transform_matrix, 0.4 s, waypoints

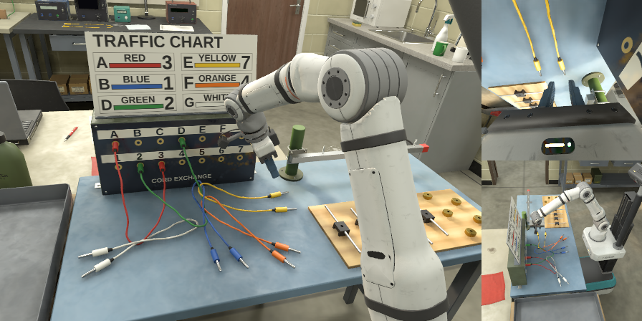R 599 -27 957, -5 -45 -89, 99 -11 0, 27. Base. Camera -108 362 1464, 79 -33 -52, -34 -94 8
matrix: 0.100 0.994 -0.053 0.599 0.885 -0.113 -0.451 -0.027 -0.454 -0.002 -0.891 0.957; gripper: 0.027
base: 0.000 0.000 0.000

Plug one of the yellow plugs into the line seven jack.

matrix: 0.117 0.991 -0.062 0.599 0.883 -0.132 -0.450 -0.030 -0.454 -0.002 -0.891 0.947
